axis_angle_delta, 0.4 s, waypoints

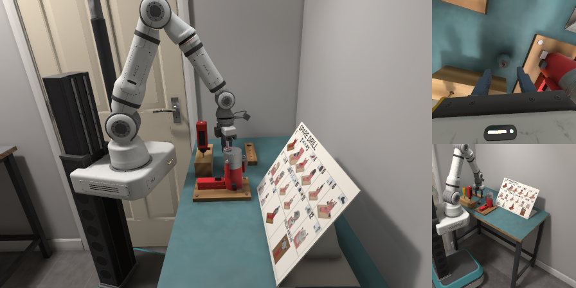R 410 160 101, 0 0 -100, 56 -83 0, 49. Camera 667 -790 564, -28 88 -39, 96 28 -5

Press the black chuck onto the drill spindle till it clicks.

position: 0.0 0.1 -1.9; rotation: 0.47 -0.73 0.49 0.2
